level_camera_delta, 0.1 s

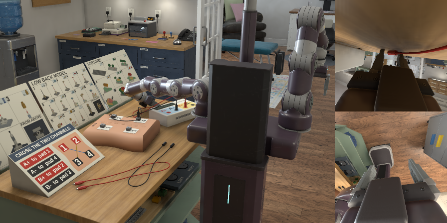R 667 545 1733, 0 100 0, 92 0 -40, 94. L -61 781 2191, 64 59 50, -60 -2 80, 38. Base. Camera 1600, 0 35 94, 100 0 0

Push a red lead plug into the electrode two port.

R500501500 L500502500500500500501 B500500500
